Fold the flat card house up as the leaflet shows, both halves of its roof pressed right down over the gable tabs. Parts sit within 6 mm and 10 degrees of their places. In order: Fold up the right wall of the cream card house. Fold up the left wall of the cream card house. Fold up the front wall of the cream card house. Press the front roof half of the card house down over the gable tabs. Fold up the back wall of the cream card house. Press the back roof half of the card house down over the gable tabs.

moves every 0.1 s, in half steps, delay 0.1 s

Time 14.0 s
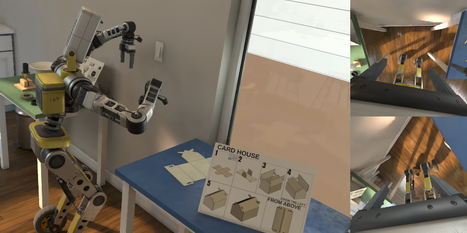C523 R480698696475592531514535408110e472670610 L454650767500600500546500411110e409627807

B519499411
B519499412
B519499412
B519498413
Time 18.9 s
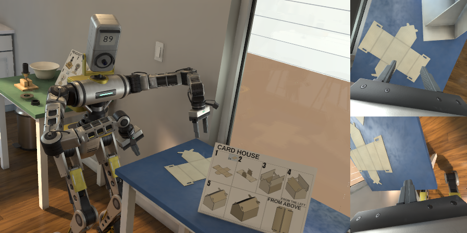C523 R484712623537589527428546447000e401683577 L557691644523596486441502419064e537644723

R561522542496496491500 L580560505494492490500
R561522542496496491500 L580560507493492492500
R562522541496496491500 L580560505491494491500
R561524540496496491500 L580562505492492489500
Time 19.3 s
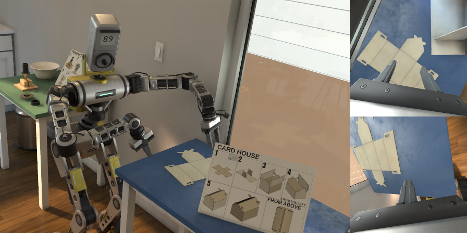C523 R497717632542587526433549444000e413685582 L574704645530594482446502416064e538651724

R561524540497496492500 L579562504492492489500
R561526540497496492500 L576562505494494490500
R561528540496496491500 L576564505494494490500
R557534538496496491500 L572566503493494492500
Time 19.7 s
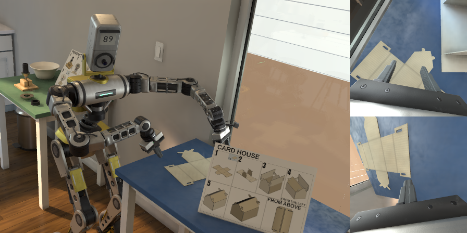C523 R512723642546585525439551440000e427688592 L593719647539590479450501413064e539660720

R544544529497498492500 L562572502493494492500
R530554520498498495500 L547576501495496493500
R515546510 L525562499
R505530503 L508538497498498499500
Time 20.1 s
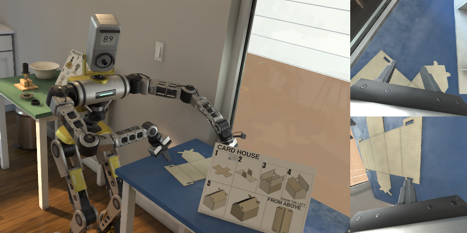C523 R520733647550583524442552438000e431692598 L605734647544587478454501411064e538668714

R497514501 L499516497
hold
hold
hold
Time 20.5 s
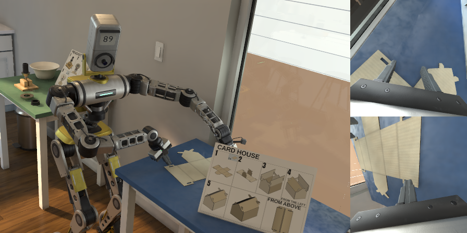C523 R520736647550583524442553438000e431693598 L606737647544587477454500411064e538670713

L496508498
L493518496
L490520497500502500500
L491514500
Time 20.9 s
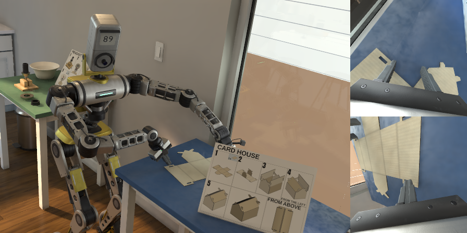C523 R520736647550583524442553438000e431693598 L605740647544587477454500411064e538670713

L483508507501500503500
L468504511502498505500
L449504517504496509500
L434504520505494512500
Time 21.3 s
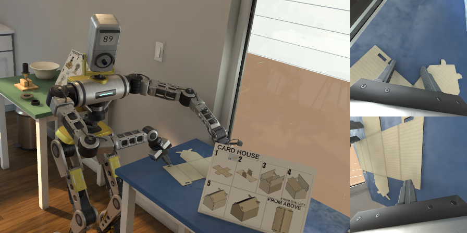C523 R520736647550583524442553438000e431693598 L600741648543588478454500411064e538670716

L422504525508492515500
L418506528509492518500
L416504529507494517500
L417504527507494517500e500486531
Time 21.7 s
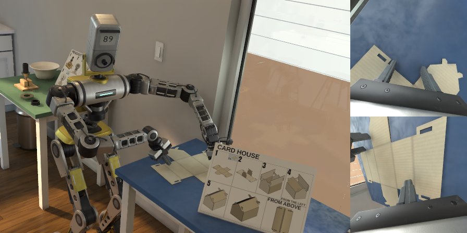C523 R520736647550583524442553438000e431693598 L584741653535592484459500409064e539667724

L426504525507494517500e500488522
L438504520506494514500e499490515
L456504516504496509500e499498511
L473502509504498506500e499500506
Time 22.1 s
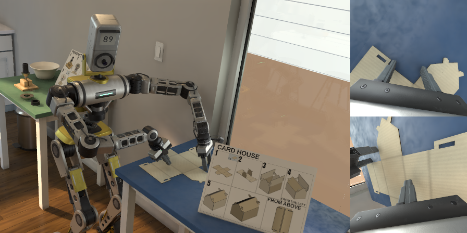C523 R520735647550583524442553438000e431693598 L570741658526596490463500407064e539664729

L489494504504500509500e500498500
L499486502504502511500e502492492
L505484498501500507500e501494494
hold
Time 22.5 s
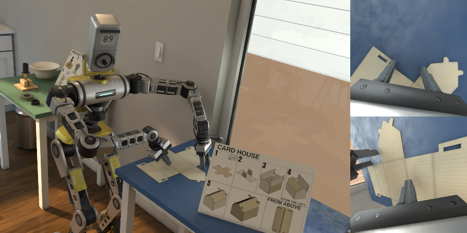C523 R520735647550583524442553438000e431693598 L568739659520598492463500407064e539663729

hold
hold
R502500496 L497498471503512504534
R503500495500498500500 L491496444507524508500
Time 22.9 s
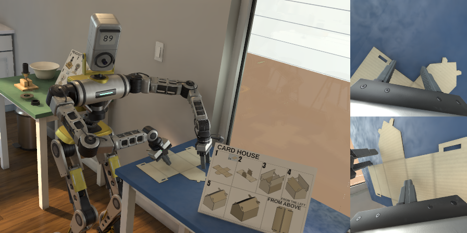C523 R520736647550583524442553438000e431693598 L568739659519598492463500407064e539664729

R503502490500496500500 L486496426510530512500
R502504487500494500500 L485498423509532513500
R502504487500494500500 L484500420509534513500
R503504490500494500500 L484500420508534511500
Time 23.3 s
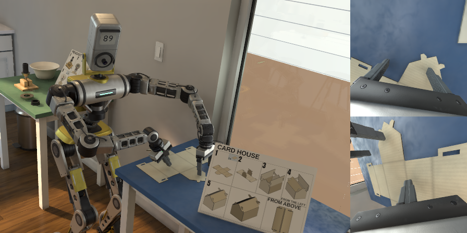C523 R521736645549583526444553436000e430693597 L565739643509600496443501418098e538665714

R502502492 L483500427508532511500
R501504494500498500500 L487500437506526510500
R499510497 L492508462504516506500
R500518500 L499516488
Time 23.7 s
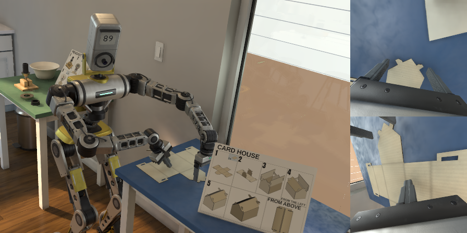C523 R521737644548583527446553434000e430693597 L562739628500600500426500433098e531669691

R499518502 L502516501
R499514502 L502512501
R500508500 L500508500
hold
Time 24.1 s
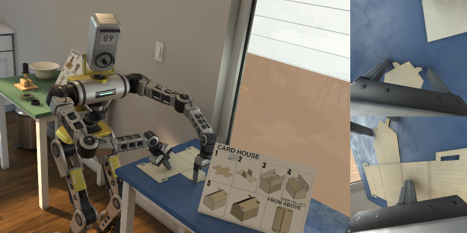C523 R521740644548583527446553434000e430694598 L562742628500600500426500433098e531670691

hold
L500500500500500500478
hold
hold
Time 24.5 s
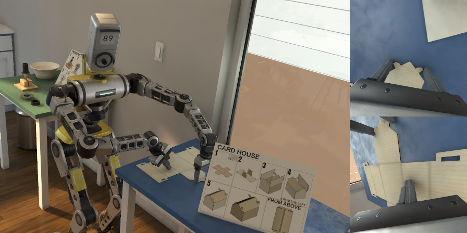C523 R521740644548583527446553434000e430694598 L562742628500600500426500433079e531670691

hold
L500498500
L502488501
L500476504
L498460508
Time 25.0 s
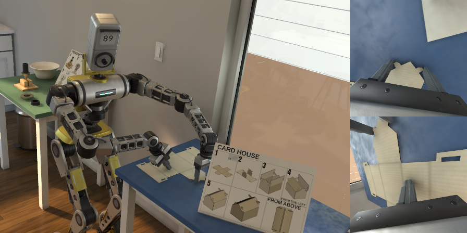C523 R521740644548583527446553434000e430694598 L562740628500600500426500433079e531670691

L495448511
L489448512
L489456512
L493474510
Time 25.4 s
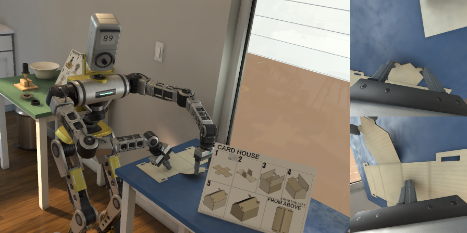C523 R521740644548583527446553434000e430694598 L560730630500600500426500433079e534664696

hold
L500498500
hold
L500500500500502500516
L500508500
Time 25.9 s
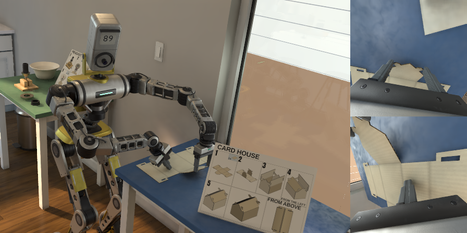C523 R521740644549583527446553434000e430694598 L560728631500600500426500433078e534662698

L501518498
L507540490
L514556485
L512548486
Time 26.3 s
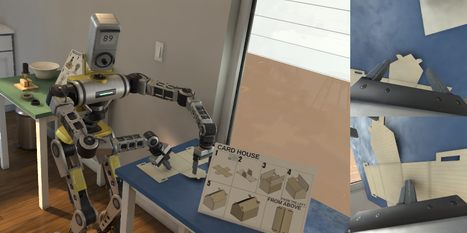C523 R521740644549583527446553434000e430694598 L560732631500600500426500433094e534665696

L505526494
L503510499
hold
hold
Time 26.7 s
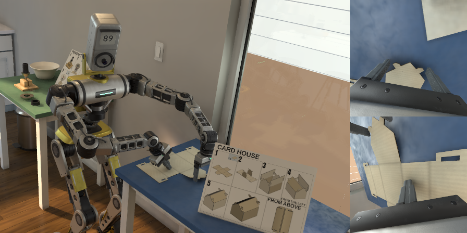C523 R521740644549583527446553434000e430694598 L562739629500600500426500433094e532669692

hold
L501500498500500500466
hold
hold
hold
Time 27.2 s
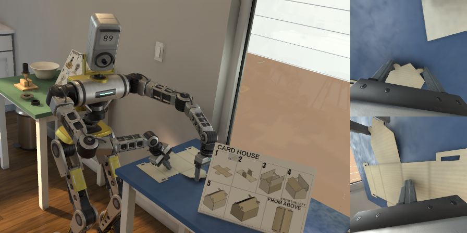C523 R521740644549583527446553434000e430694598 L562739629500600500426500433078e532669692

L496490503
L495472506
L488452514
L479438523
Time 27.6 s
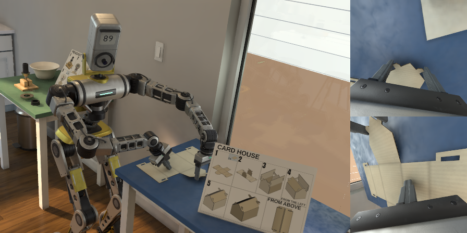C523 R521740644548583527446553434000e430694598 L562736629500600500426500433078e533667694

L469434534
L459436546
L447444560e517460578
L437458571
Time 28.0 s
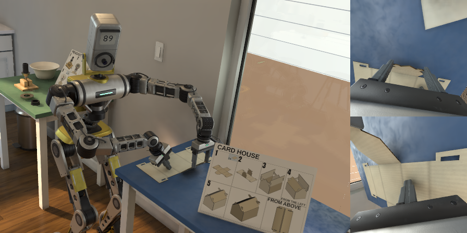C523 R521740644548583527446553434000e430694598 L554722637501600500426500433078e538657710

R500502496 L429478574
R496502491 L424500571
R490502484 L422524561
R485504477500498500500 L421546550501500503500
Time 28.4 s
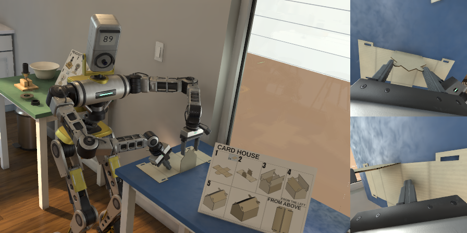C523 R521740643548583527446553434000e429694596 L539718653501600499426500433078e539656726

R481504470 L423566533502498501500
R478504464500498500500 L431578512
R475498460500496500500 L441576492501498503500e502524470
R475488460499496502500 L453564478501496503500
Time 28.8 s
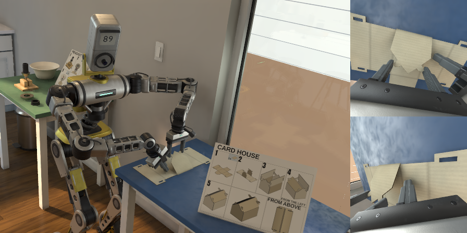C523 R517740638548583528447553434000e425694593 L525730659501600500427501432078e539660728

R477484461500496500500 L462542469
R476490463500496500500 L468520466500496500500
R475496460 L472504463
R475498460500496500500 L473500461500498500500
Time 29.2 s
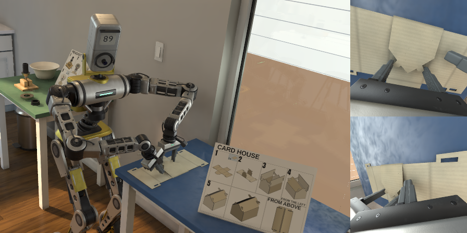C523 R512738630547583529449553432000e418692588 L517739653500600500429500430078e539664718

R475500460500496500500 L473500461500496500500
R474500462500496500500 L473500461
R474500462 L473500461500496500500
R475500460500496500500 L473500461
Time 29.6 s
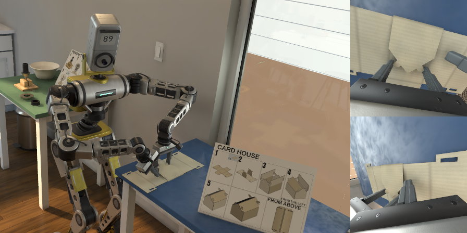C523 R506737620546583531451553431000e410691583 L510739644500600500431500428078e537665706

R478502464 L473500464500498500500
R480502469500498500500 L477500470500498500500
R485500477500498500500 L482500478
R489500481 L488502483498498499500
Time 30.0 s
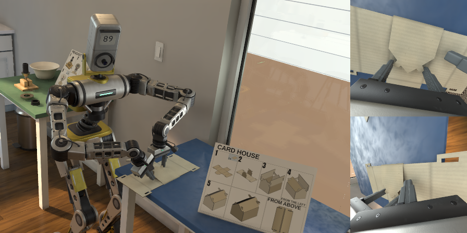C523 R501738614546583531452553430000e406691581 L505739637500600501432501427078e535666700

R493500487 L493502487
R495500493 L495500493
R496500496 L496500496
R497500496500498500500 L496500496
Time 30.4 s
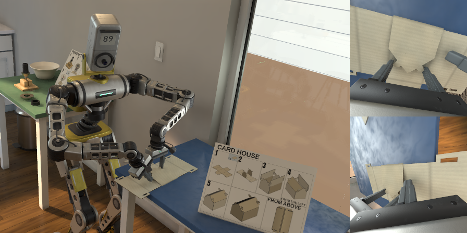C523 R500737611546583532453553429000e403690580 L503739635500600500433500426078e534666697

R497502496 L498500495
R499506497 L497500496
R499512497 L499500497500498500500
R498516499 L498502499
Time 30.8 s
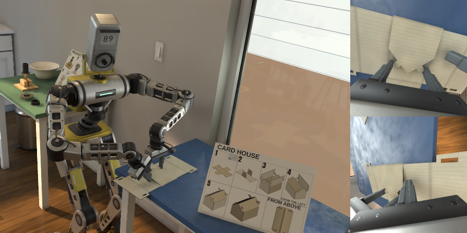C523 R499738610546583532453553429000e403691580 L503739634500600500433500426078e534666696

R500514500 L500504500
hold
L500502500
hold
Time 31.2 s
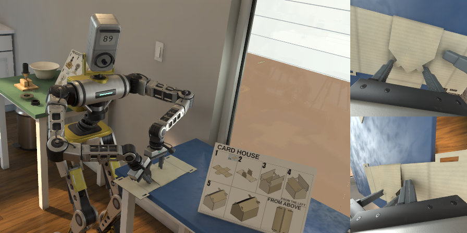C523 R499740610546583532453553429000e403691581 L503739634501600500433500425078e534666696

R501504498
L504486497
L509462491
L521438481
R500504500e498500499 L533424470e498458495
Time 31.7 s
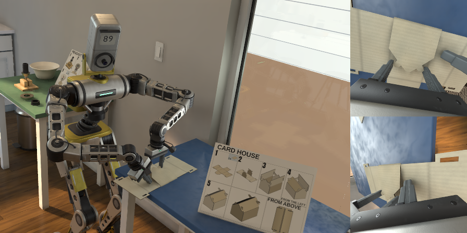C523 R499740610546583532454553429000e403691581 L504734633500600501433500426078e534663696

Re501506503 L547426456e494460486
L558436447e489472477
L562454444e487482473
L557474450498498499500
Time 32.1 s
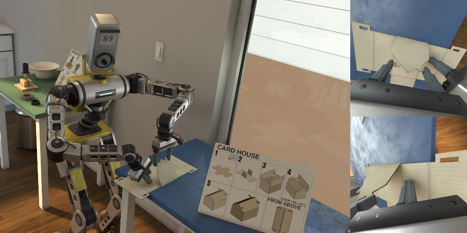C523 R499740610546583532453553429000e402692581 L512721625500600501433500426078e532657693

L541486463
L525494477
L513496488
L505498494
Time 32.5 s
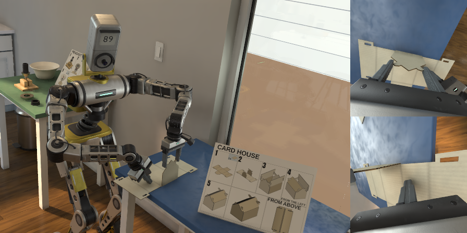C523 R499740610546583532454553429000e402692581 L521717617500600501433500426078e530656688

hold
hold
hold
L500498500499500502518
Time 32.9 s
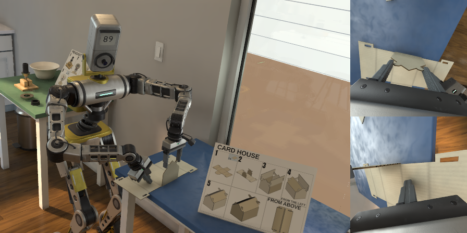C523 R499740610546583532454553429000e403692581 L522717616500600500433501426078e530656687

hold
hold
hold
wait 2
L500496500
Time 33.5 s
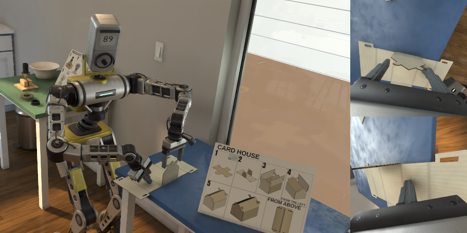C523 R499740610546583532454553429000e402692581 L522717616500600500433500426096e530656688

L500488500
L500472500
L500452500
L487452513
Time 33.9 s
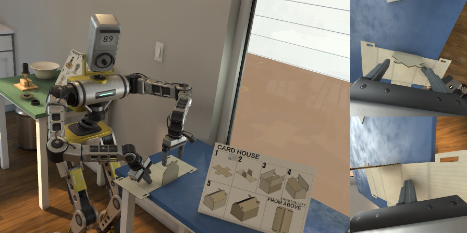C523 R499740610546583532454553429000e402692581 L522713616500600500433500426096e530655688

L460474536
L439496554
L431504561
L429508565
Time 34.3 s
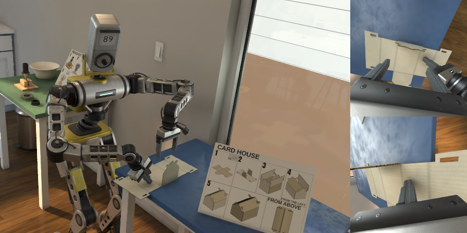C523 R499740610546583532454553429000e402692581 L512708624500600500433500426096e532652693

L429516565e511496530
L429524565
L428528562504500502500
L428532562
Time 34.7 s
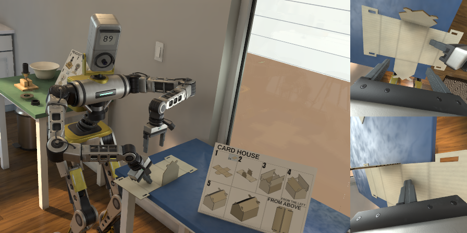C523 R499740610546583532454553429000e402692581 L497712638500600500433500426096e534651699

L431534561503500504500
L433538562
L433540560503500504500e499516493
L433542558503500504500e497516485
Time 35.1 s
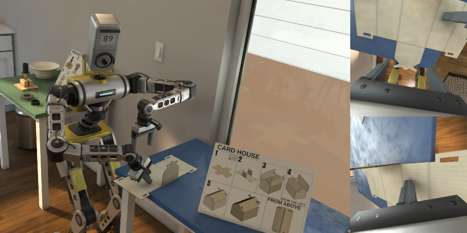C523 R499740610546583532454553429000e402692581 L483719651499600501433500426096e535655700

L434546559503500504500
L439552554
L448562545501500503500
L464560531
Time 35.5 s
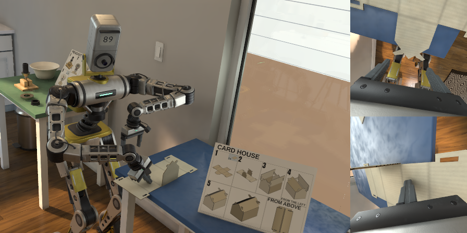C523 R499740610546583532454553429000e403692581 L469730663497600503433500426096e534660696

L484546514
L496526503
hold
L500502500
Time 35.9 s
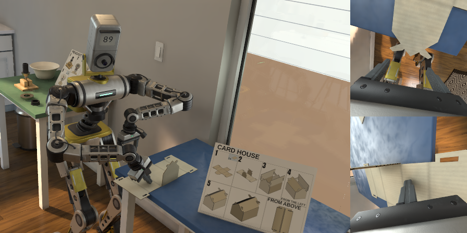C523 R499740610546583532454553429000e402692581 L466738666496600503433500425096e532667693

hold
hold
L501514498502500501460
L501532498502500501460
L503546499500500500460
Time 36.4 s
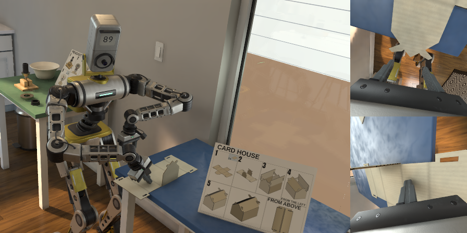C523 R499740610546583532454553429000e402692581 L466740666496600504433500425060e532668693

L503550499500500500460
L505542494500500500465
L509530491
L512516490
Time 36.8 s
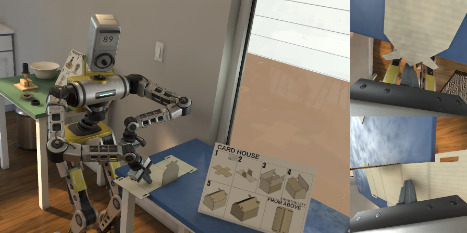C523 R499740610546583532454553429000e402692581 L467750665496600504433500425000e531674693

L511504492
L506494492
L505482494
L506458492
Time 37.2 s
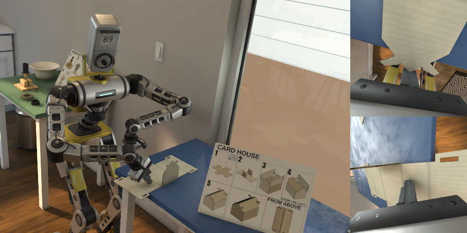C523 R499740610546583532454553429000e402692581 L468750664496600504433500426000e532674694

L513436488
L522420480
L533410470e511434514
L545408460499500497500e508434520
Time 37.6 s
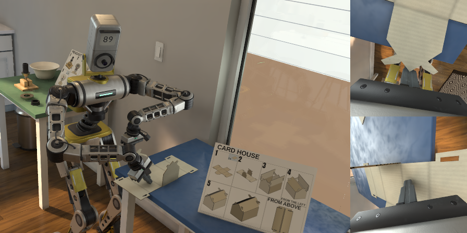C523 R499740609546583532454553429000e402692581 L471736661496600504433500425000e533667695

L554414451497500496500e505440521
L565428443497500496500
L573444436
L575468432
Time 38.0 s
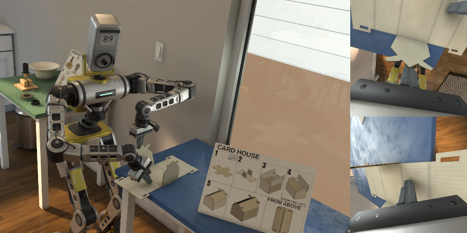C523 R499740610546583532454553429000e402692581 L486718649498600502433500425000e535653700

L572494433
L567522440499500497500
L561544446496500496500
L551560456496500496500
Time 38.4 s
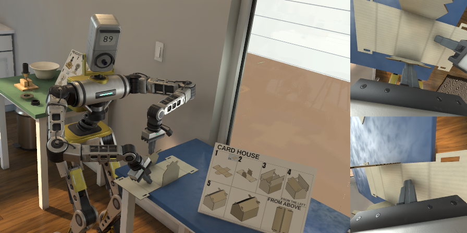C523 R499740610546583532454553429000e402692581 L500721636499600501433500425000e534656698

L540568466
L525566477e495526484
R499502502 L513558487
R499490502 L508542493
